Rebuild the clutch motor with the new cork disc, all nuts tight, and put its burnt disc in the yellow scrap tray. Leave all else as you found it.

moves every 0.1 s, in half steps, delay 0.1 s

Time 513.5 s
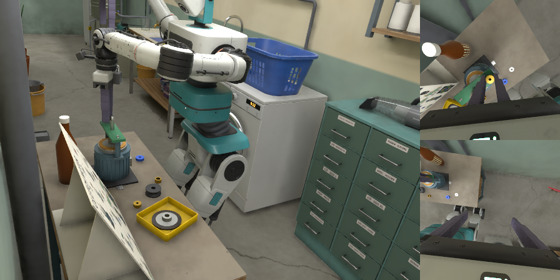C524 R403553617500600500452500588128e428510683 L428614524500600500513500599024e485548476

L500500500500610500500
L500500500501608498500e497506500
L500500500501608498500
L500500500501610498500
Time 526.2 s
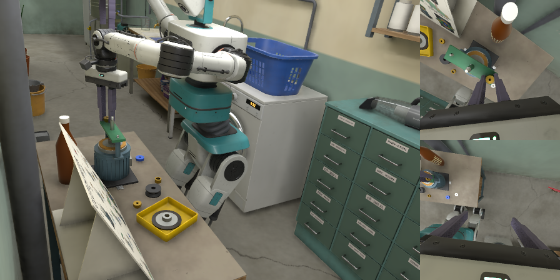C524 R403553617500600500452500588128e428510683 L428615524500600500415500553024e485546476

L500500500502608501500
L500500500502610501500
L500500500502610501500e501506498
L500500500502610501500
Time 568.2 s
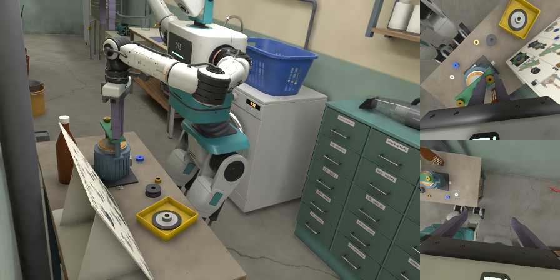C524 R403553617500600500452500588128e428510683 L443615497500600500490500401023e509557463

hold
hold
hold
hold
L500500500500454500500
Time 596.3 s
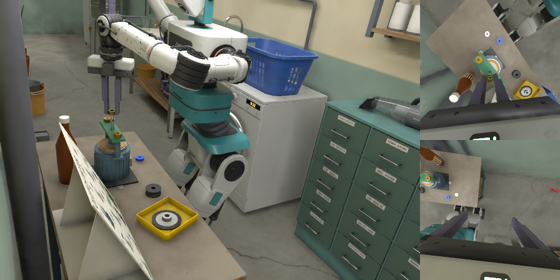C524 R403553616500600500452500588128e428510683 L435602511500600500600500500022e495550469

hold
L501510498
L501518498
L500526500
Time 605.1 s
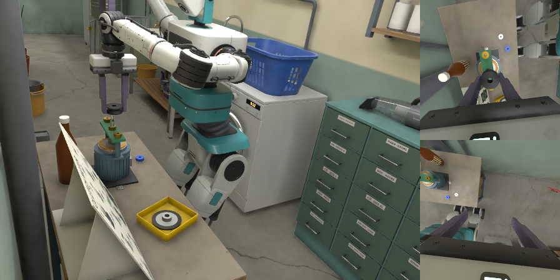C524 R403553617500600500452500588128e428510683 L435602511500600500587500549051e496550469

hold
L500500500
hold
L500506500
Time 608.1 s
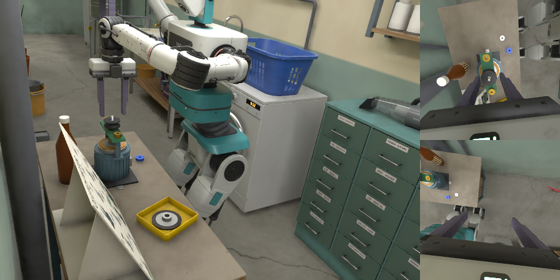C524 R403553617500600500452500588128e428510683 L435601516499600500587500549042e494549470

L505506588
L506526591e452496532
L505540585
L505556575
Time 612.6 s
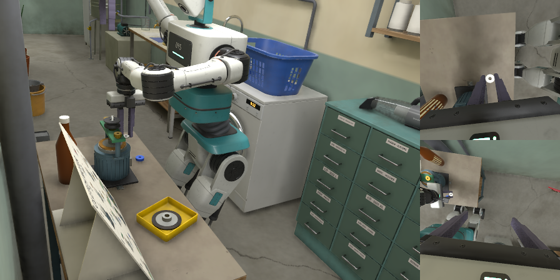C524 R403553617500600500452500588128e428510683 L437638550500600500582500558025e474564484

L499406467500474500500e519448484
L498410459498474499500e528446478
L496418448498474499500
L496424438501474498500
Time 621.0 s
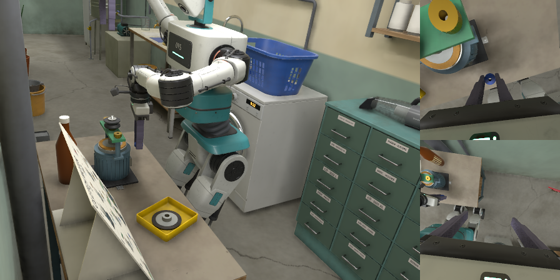C524 R403553617500600500452500588128e428510683 L451639537500600500461500592030e488562473

L486420475501466498500
L486422475500464500500
L484422474498464499500
L483422473498466499500
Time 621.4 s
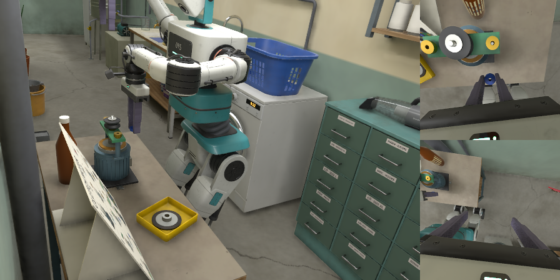C524 R403553617500600500452500588128e428510683 L448621532500600500438500578030e492553471

L483426473500466500500
L482432470500464500500
L480436466500464500500e512466501
L477442461500464500500e510466503
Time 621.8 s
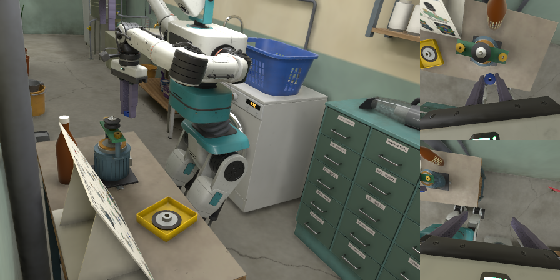C524 R403553617500600500452500588128e428510683 L444605525500600501419500559030e495546470

L475450457498466499500
L470462449500466500500
L468478445499466502500
L476510455497476500500
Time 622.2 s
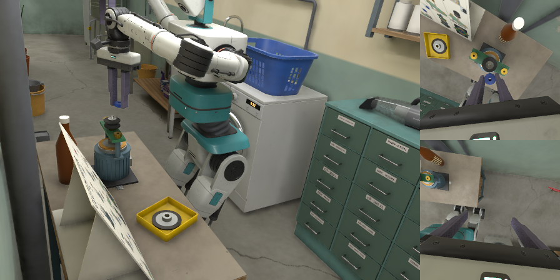C524 R403553617500600500452500588128e428510683 L437597514500600501406500535030e497542470

L483534473497486500500
L491528486
L498510496500498500500
hold
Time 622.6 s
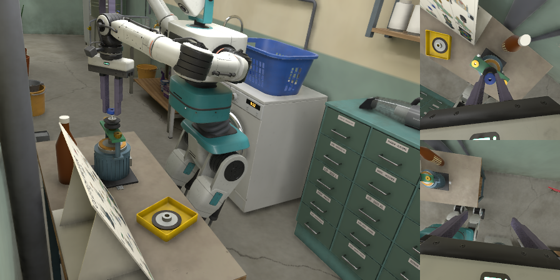C524 R403553617500600500452500588128e428510683 L435602510500600500404500529030e497545469

hold
L499506502
L500510500
L500512500
L500512500
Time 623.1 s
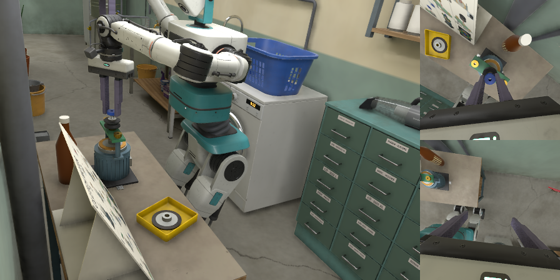C524 R403553617500600500452500588128e428510683 L435603510500600500404500529030e497546469

hold
L500504500500500500500
hold
hold
L499504502500528500500
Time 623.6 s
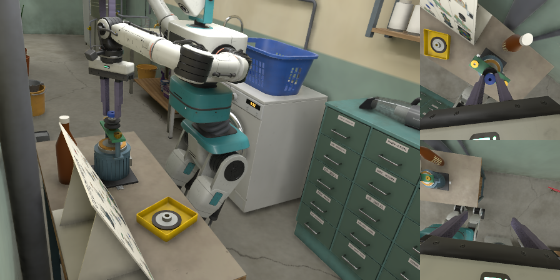C524 R404553617500600500452500588128e428510683 L435604510500600500404500529030e497546469

L499504502500558500500
L499504502502582501500e501506498
L499504502500598500500
L502504501500606500500
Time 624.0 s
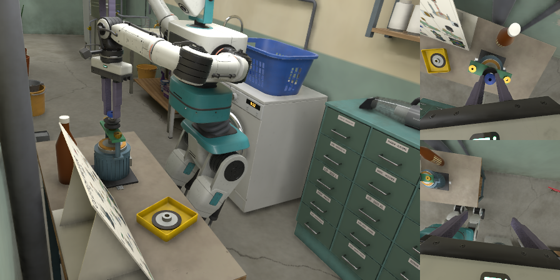C524 R404553617500600500452500588128e428510683 L435604511500600500422500562030e497547469

L502504501502608501500
L502504501501608498500e497506500
L500504500501608498500
L500502500500610500500
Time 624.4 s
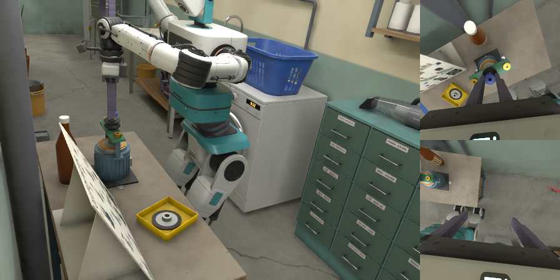C524 R403553617500600500452500588128e428510683 L435604511500600500490500600030e496549469

L500502500500610500500
L500502500501608498500e497506500
L501502498501606498500
L501502498501606498500
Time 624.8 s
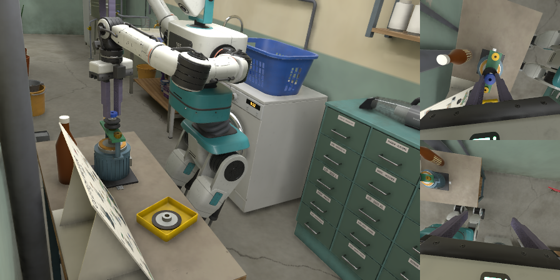C524 R404553617500600500452500588128e428510683 L435604511500600500567500574030e496551469

L501502498501606498500
L501502498501608498500e496502502
L500502497500608500500
L500502497500606500500
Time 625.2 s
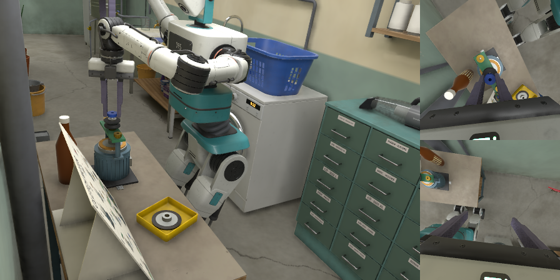C524 R404553617500600500452500588128e428510683 L435604511500600500600500492030e496552469

L498500499498606499500
L498500499500606500500
L498498499500608500500e496502502
L498496499500608500500
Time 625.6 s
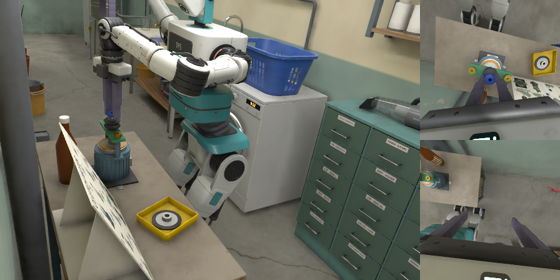C524 R404553617500600500452500588128e428510683 L435604511500600500571501429030e495554469

L498496499500606500500
L498496499500606500500
L497494500500600500500e496500502
L497494500500562500500
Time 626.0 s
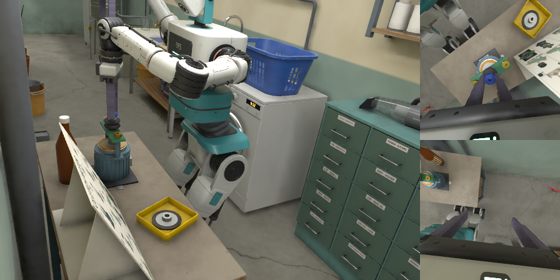C524 R403553617500600500452500588128e428510683 L435604511500600500497500400030e495556469

L497494500500522500500
hold
hold
L500500500500500500500
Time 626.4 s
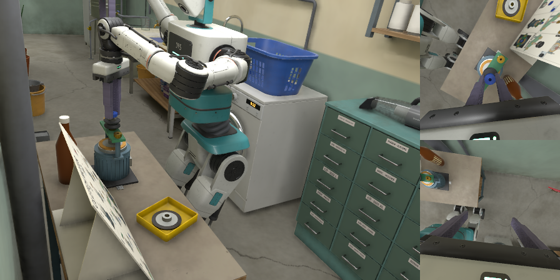C524 R403553617500600500452500588128e428510683 L435604511500600500469500405030e495556469

hold
hold
hold
L500500500500500500510
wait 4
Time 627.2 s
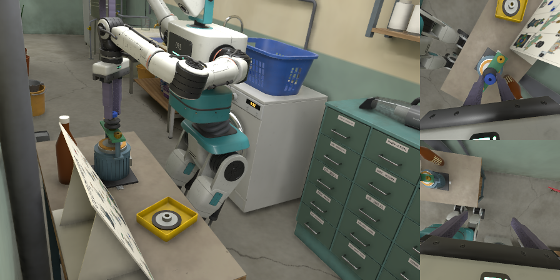C524 R403553617500600500452500588128e428510683 L435604511500600500469500405040e495556469

hold
L500500500500496500500
L499498502500462500500e503488500
L497496500500418500500e504470501
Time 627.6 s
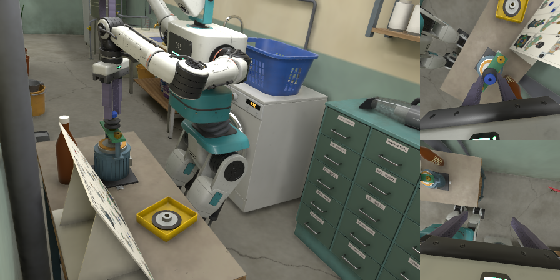C524 R403553617500600500452500588128e428510683 L435604511500600500474500404040e495556469

L498496499500396500500
L500498500500392500500
L502502501500390500500e502490501
L500502500498390499500
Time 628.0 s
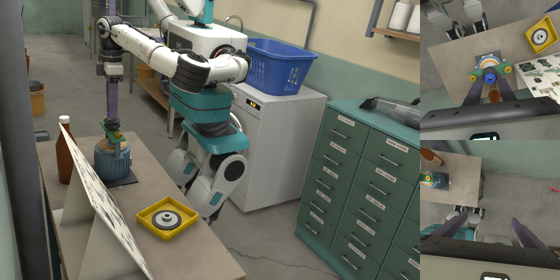C524 R403553617500600500452500588128e428510683 L435604511500600500558500418040e496551469

L500500500500392500500
L500500500500392500500e502488501
L500500500500390500500
L500500500500390500500
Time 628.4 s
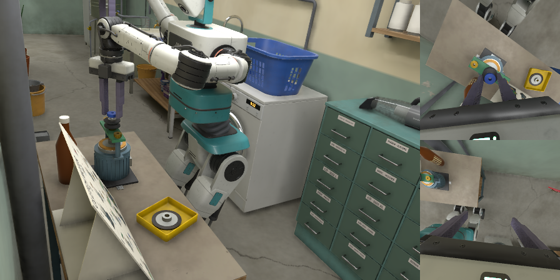C524 R403553617500600500452500588128e428510683 L435604511500600500597500477040e496550469

L500500500500390500500
L500500500500390500500e500486503
L500500500500390500500
L500500500500390500500
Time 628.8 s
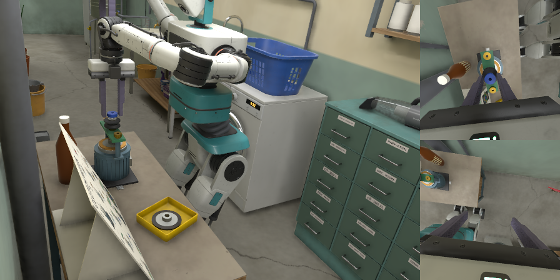C524 R403553617500600500452500588128e428510683 L435604511500600500576500566040e497547469

L500500500500392500500
L500500500500392500500e500486503
L500502500500390500500
L500500500500390500500
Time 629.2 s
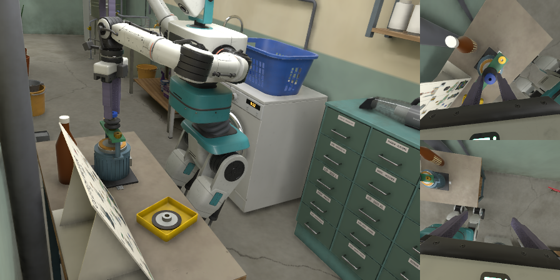C524 R403553617500600500452500588128e428510683 L435604511500600500502500600040e497545469

L500500500501390498500e503484502
L500500500500392500500
L500500500500392500500
L500502500500390500500
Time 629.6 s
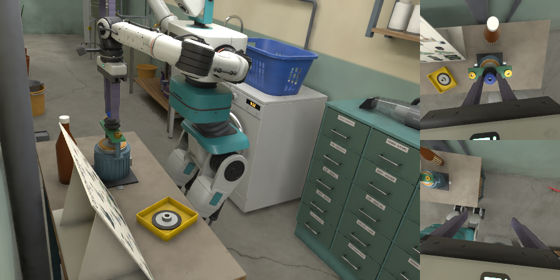C524 R403553617500600500452500588128e428510683 L435604511500600500435500576040e498542470

L500500500500390500500e503486502
L500500500500390500500
L500500500500390500500
L500500500500394500460e503486502
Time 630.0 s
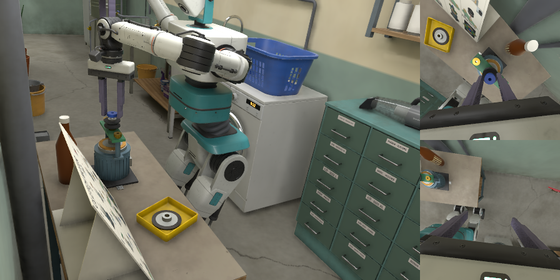C524 R403553617500600500452500588128e428510683 L435604511500600500400500503040e498540470

L500500500500420500500
L500500500500452500500
L500500500499478502500
hold
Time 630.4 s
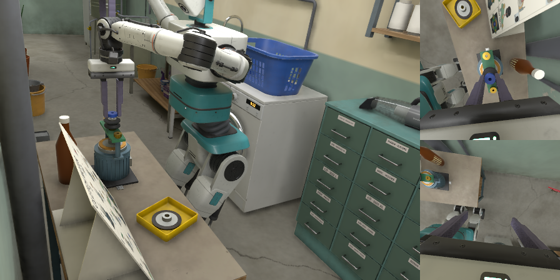C524 R403553617500600500452500588128e428510683 L435604511500600500412500452030e499538471

hold
L500500500500500500500
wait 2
L500500500500542500500
L500500500500586500500
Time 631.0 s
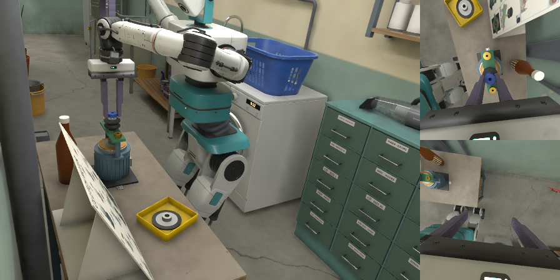C524 R403553617500600500452500588128e428510683 L435604511500600500412500452030e499538471

L500500500502604501500e500512497
L500500500502608501500
L500500500500608500500
L500500500500608500500e500510497
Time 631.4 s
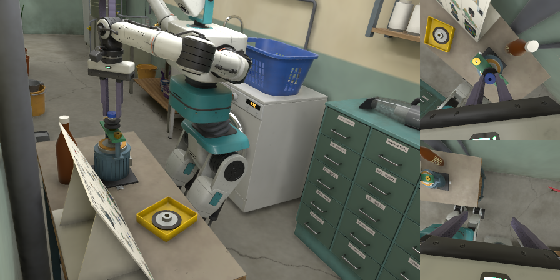C524 R403553617500600500452500588128e428510683 L435604511500600500405500533030e498542470

L500500500502610501500
L500502500502610501500
L500502500500610500500e500510497
L500502500500610500500
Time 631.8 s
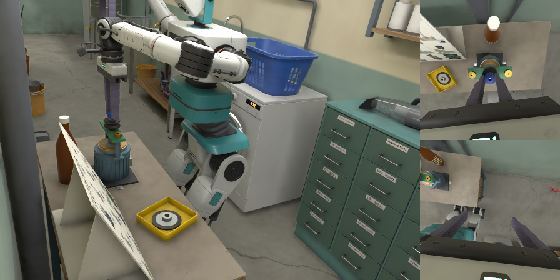C524 R403553617500600500452500588128e428510683 L435604511500600500451500587030e498544469

L500502500503608500500
L500502500501608498500e498510499
L500502500501610498500
L500502500501610498500
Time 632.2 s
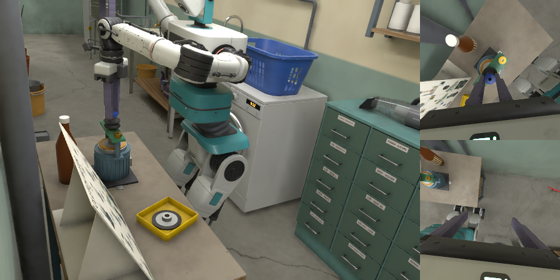C524 R403553617500600500452500588128e428510683 L435604511500600500531501595030e497546469

L500502500501610498500e498508499
L500502500501610498500
L500502500501610498500
L500502500501610498500
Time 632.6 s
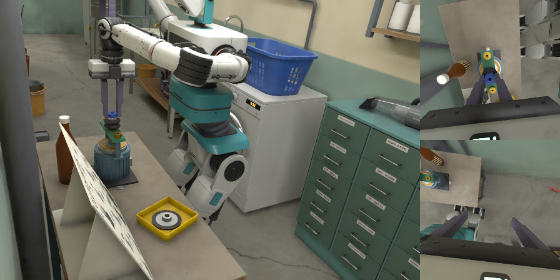C524 R404553617500600500452500588128e428510683 L435604511500600500592501540030e497548469

L500502500501608498500e497506500
L500502500501608498500
L500502500500610500500
L500502500500610500500
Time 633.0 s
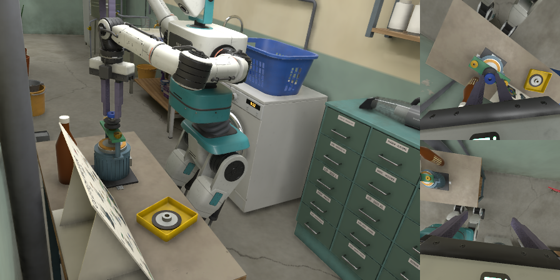C524 R404553617500600500452500588128e428510683 L435604511499600500591501459030e497550469

L500502500498610499500e497504500
L500502500498610499500
L500502500500610500500
L500502500500604500510
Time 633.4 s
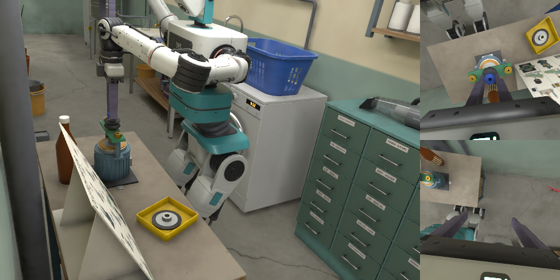C524 R404553617500600500452500588128e428510683 L435604511500600500531500405030e496552469

L500502500498574499500e496500502
L500500500498542499500
L499500502500518500500
hold
